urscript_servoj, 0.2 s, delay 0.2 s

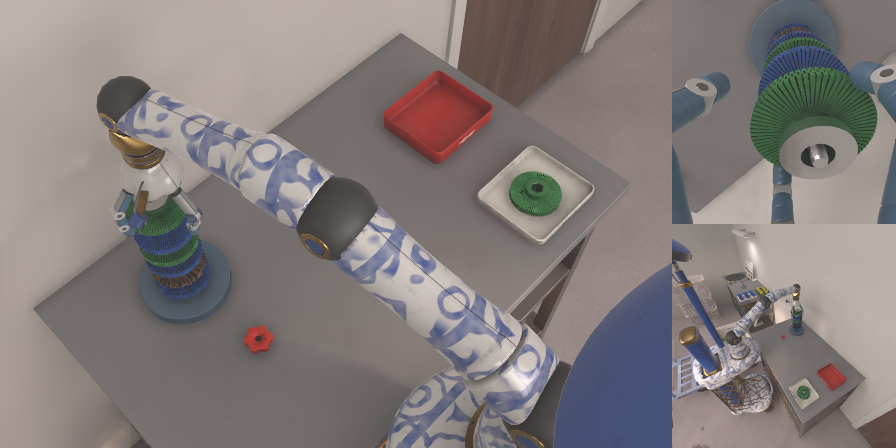R joints -11 56 2 40 -1 83 0, 678 123 260, 2 0 -100, 98 20 2, 101, tips 0 -52 147, 55 28 147, -55 30 147. Torso joints 592. Base. Camera 1 375 1232, 41 -36 -84, -70 -71 -3
servoj([-0.1853, 0.9747, 0.0296, 0.7052, -0.0252, 1.4405, -0.0009])
rq_move(73)
set_thumb([0.000, -0.052, 0.147])
set_index([0.055, 0.028, 0.147])
set_middle([-0.055, 0.030, 0.147])
set_torso([0.592])
set_base([0.000, 0.000, 0.0000])

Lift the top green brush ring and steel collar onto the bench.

servoj([-0.1886, 1.0086, 0.0290, 0.5040, -0.0259, 1.6070, -0.0018])
rq_move(101)
set_index([0.042, 0.024, 0.147])
set_middle([-0.044, 0.026, 0.148])
